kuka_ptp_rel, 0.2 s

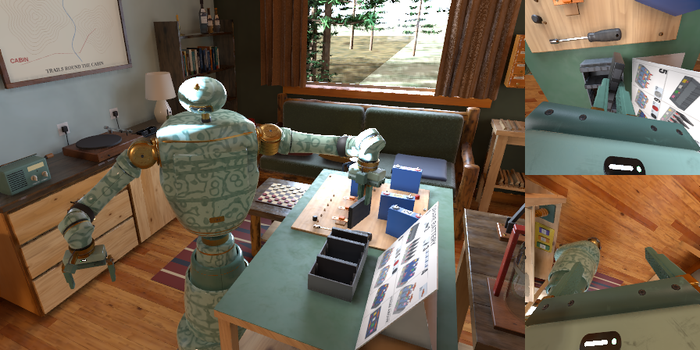R joints 16 51 2 112 163 164 124, 374 -429 50, -9 0 -100, 0 -100 0, 110. L joints 66 75 -37 99 146 -149 22, 426 478 220, 0 0 -100, 86 52 0, 14. Torso joints 311. Base. Camera 1363 -123 802, -88 23 -41, 26 97 -2

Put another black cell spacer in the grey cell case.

R: PTP_REL {A1 0.12, A2 0.21, A3 -0.02, A4 0.12, A5 0.10, A6 0.20, A7 0.00}
L: PTP_REL {A1 9.04, A2 -6.92, A3 -10.23, A4 -2.23, A5 -3.86, A6 2.81, A7 -12.74}
L: GRIP(0.0)
SET_torso({t1 -1.3})
